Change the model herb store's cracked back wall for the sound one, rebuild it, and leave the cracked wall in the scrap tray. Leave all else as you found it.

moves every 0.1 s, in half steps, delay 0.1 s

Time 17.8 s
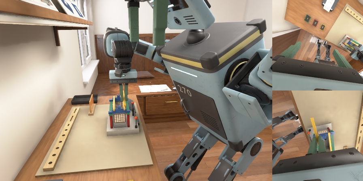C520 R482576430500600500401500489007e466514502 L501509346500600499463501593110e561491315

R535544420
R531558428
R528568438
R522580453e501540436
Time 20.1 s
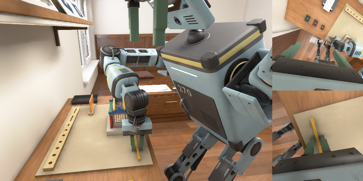C520 R495619401500600500401500489023e465535466 L501509346500600499463500593110e562491315

R498454504
R493432510
R487418523
R478414537
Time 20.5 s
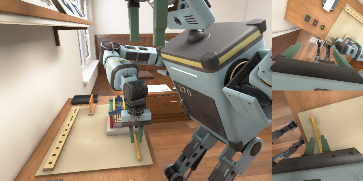C520 R494607402500600500401500489023e465530469 L501509346500600499463500593110e562491315

R471420550e497452568
R465430560e500454576
R461438568
R458448573
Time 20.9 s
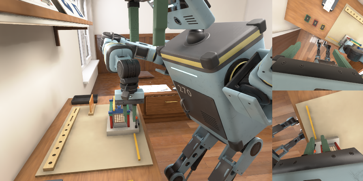C520 R487590414500600499401500489023e464520483 L501509346500600499463500593110e562491315

R456460577
R454468581
R452474582
R452486582e521504590
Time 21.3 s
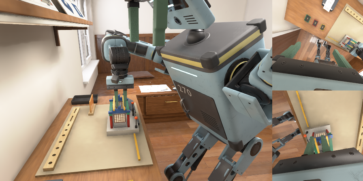C520 R477581432500600499401500489023e465517505 L501509346500600499463500593110e562491315

R454498578
R468512557
R481524535
R491522514
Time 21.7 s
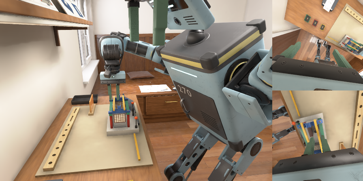C520 R469582446500600499401500489023e469520522 L501509346500600499463500593110e561491315

R497514502
R500508500
R500504500
R500502500
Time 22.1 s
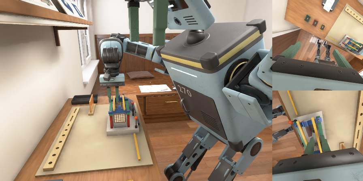C520 R468585447500600500401500489023e469522524 L501509346500600499463500593110e561491315

hold
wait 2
R500510500
R500518500500500500493
R500520500
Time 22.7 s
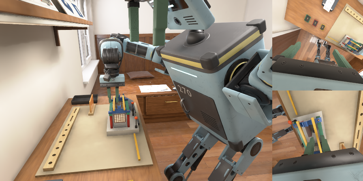C520 R468586447500600500401500489023e469523524 L501509346500600499463500593110e561491315

R500516500
R500510500
hold
hold
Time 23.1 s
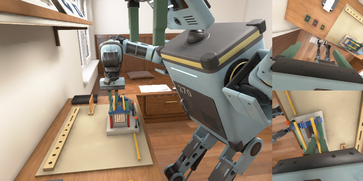C520 R468589447500600500401500489016e469524524 L501509346500600499463500593110e561491315

R500500500500502500484
hold
hold
hold
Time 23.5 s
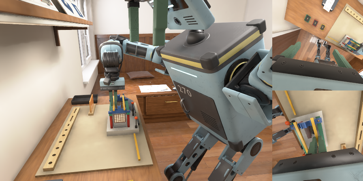C520 R468589447500600500401500490007e469524524 L501509346500600499463500593110e561491315

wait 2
R502476499
R498452491
R494440462e496462462
R491444432
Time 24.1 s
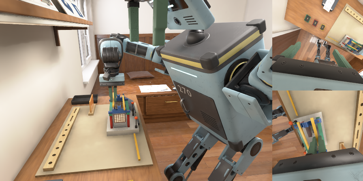C520 R468583446500600499401500490007e469522523 L501509346500600499463500593110e561491315

R487466407
R485496398
R485522398
R485538398e488510396
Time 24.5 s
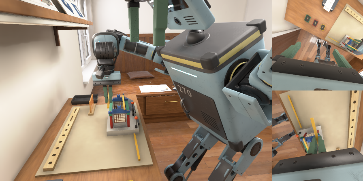C520 R465577425500600500401500490007e465517505 L501509346500600499463500593110e561491315

R485554405e492524400
R487564414e495536411
R490580427
R491590442498498501500
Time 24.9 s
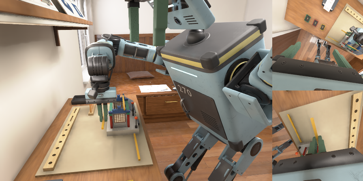C520 R463589405501600500401501490007e463522483 L501509346500600499463501593110e561491315

R492600460
R496602475
R498584491
R499564498
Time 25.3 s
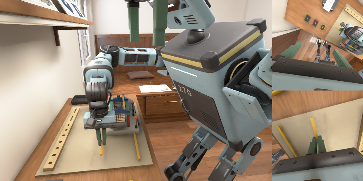C520 R461611397500600500401500489007e463534472 L501509346500600499463501593110e562491315

R500538500
R500520500
R500510500
hold
